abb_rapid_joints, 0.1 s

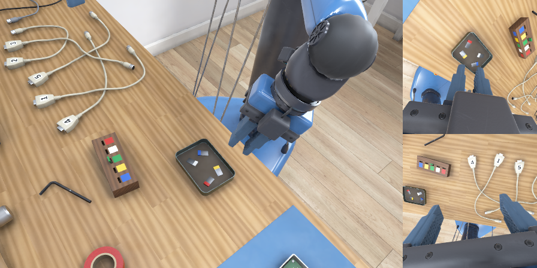R joints -32 29 83 6 -105 -172, 527 97 276, 5 16 -99, 46 -88 -12, 94. L joints 55 -9 104 23 -93 -9, 326 415 127, 33 -21 -92, 64 -67 38, 18. Torso joints 845. Camera 552 660 561, -31 -53 -79, -89 45 5
T_ROB_R: MoveAbsJ [-32.5,29.1,83.2,6.3,-104.7,-172.5], vmax, fine, tool0;
T_ROB_R: g_MoveTo 94.0;
T_ROB_L: MoveAbsJ [55.1,-9.1,103.5,23.1,-92.8,-8.6], vmax, fine, tool0;
T_ROB_L: g_MoveTo 18.2;
Set_torso [845.0];

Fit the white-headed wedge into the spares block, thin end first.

T_ROB_R: MoveAbsJ [-32.5,29.1,83.2,6.3,-104.6,-172.5], vmax, fine, tool0;
T_ROB_L: MoveAbsJ [57.6,-6.7,97.6,28.1,-94.4,9.0], vmax, fine, tool0;
